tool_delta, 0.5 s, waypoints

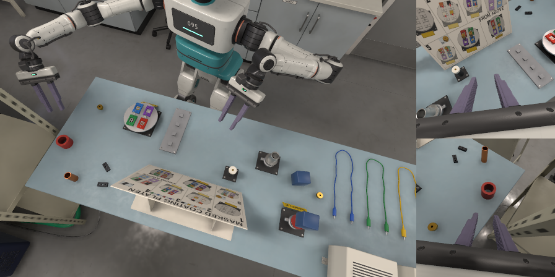R -628 813 489, 13 82 -56, -97 0 -23, 38. L 104 719 384, -37 82 -44, -76 1 65, 44. Base. Camera 910, 4 92 40, 100 -4 0

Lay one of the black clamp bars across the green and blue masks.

R500500500500500500500 L500499500 B500500656
